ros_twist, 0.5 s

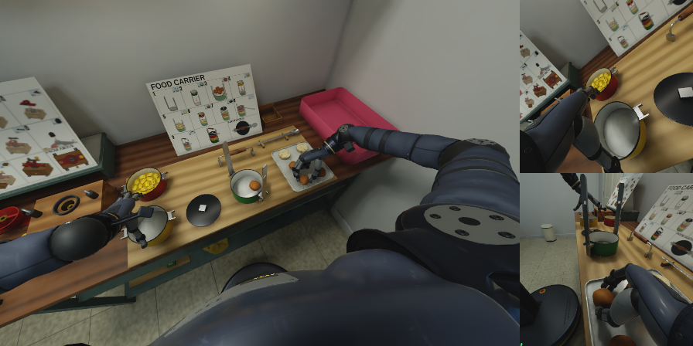R 407 -310 35, -44 33 -83, 48 87 9, 33, tips 15 21 124, 24 70 125, 7 69 125, -10 41 59, -22 41 53. L 400 255 97, -1 0 -100, -99 -12 1, 96, tips 15 35 108, 21 -128 109, 4 -129 110, -12 -129 106, -30 -123 86. Head -19 56. Camera 118 -23 618, 53 -18 -83, -33 -95 0

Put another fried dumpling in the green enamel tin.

right_twist: {linear: {x: 0.013, y: 0.096, z: 0.083}, angular: {x: 0.00, y: 0.00, z: 0.06}}
right_gripper: {position: 0.018}
right_thumb: {thumb_x: 0.000, thumb_y: 0.000, thumb_z: 0.000}
right_index: {index_x: 0.000, index_y: 0.000, index_z: 0.000}
right_middle: {middle_x: 0.000, middle_y: 0.000, middle_z: 0.000}
right_ring: {ring_x: 0.000, ring_y: 0.000, ring_z: 0.000}
right_little: {little_x: 0.000, little_y: 0.000, little_z: 0.000}
left_twist: {linear: {x: 0.000, y: 0.000, z: 0.000}, angular: {x: 0.00, y: 0.00, z: 0.00}}
left_gripper: {position: 0.096}
left_thumb: {thumb_x: 0.000, thumb_y: 0.000, thumb_z: 0.000}
left_index: {index_x: 0.000, index_y: 0.000, index_z: 0.000}
left_middle: {middle_x: 0.000, middle_y: 0.000, middle_z: 0.000}
left_ring: {ring_x: 0.000, ring_y: 0.000, ring_z: 0.000}
left_little: {little_x: 0.000, little_y: 0.000, little_z: 0.000}
head: {pan: 0.00, tilt: 0.00}
